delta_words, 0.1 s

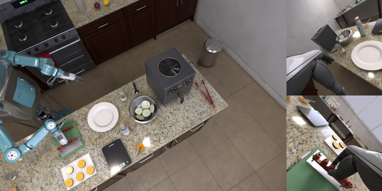R -695 1353 256, -3 100 -6, 52 -4 -85, 1, tips 15 35 124, 16 56 125, 6 44 63. L -606 1119 655, 0 100 0, -99 0 -12, 96, tips 15 12 123, 21 -106 124, 4 -106 125. Base. Camera 1418, -7 90 43, 100 8 0

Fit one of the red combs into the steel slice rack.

R down 4 near 1 tipaway 0 close 1t501512496i502488495m500500500 L right 0 B500500500
